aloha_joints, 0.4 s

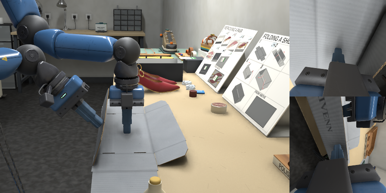R joints -30 -21 114 -26 -55 -53, 433 -105 869, 71 -1 -71, 71 0 71, 0. L joints -28 22 68 0 -89 -63, 511 -12 814, 1 0 -100, -100 1 -1, 0. Torso joints 733. Camera 493 -896 1158, 7 96 -27, 100 -7 2
[-0.485, 0.383, 1.183, -0.001, -1.559, -1.092, 0.00, -0.519, -0.361, 1.988, -0.448, -0.962, -0.922, 0.00, 0.733]

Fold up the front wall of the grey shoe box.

[-0.484, 0.386, 1.152, 0.003, -1.541, -1.095, 0.00, -0.459, -0.286, 1.886, -0.416, -0.912, -0.973, 0.00, 0.733]
